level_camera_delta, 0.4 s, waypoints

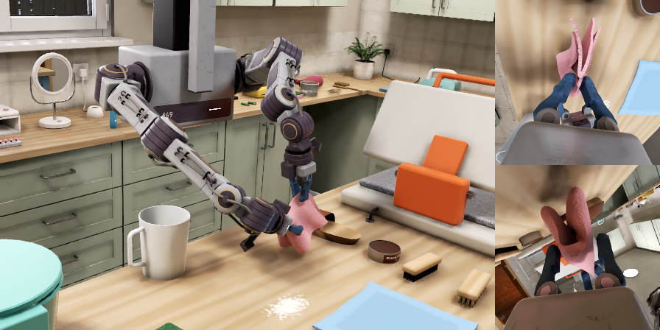R 127 570 1305, 43 43 79, -79 -24 56, 55. L 159 507 1339, 13 99 11, 64 0 -77, 6. Base. Camera 671, 2 31 95, 100 -6 0

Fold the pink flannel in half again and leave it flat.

R501502500500500500499 L500500500500500500499 B500500500
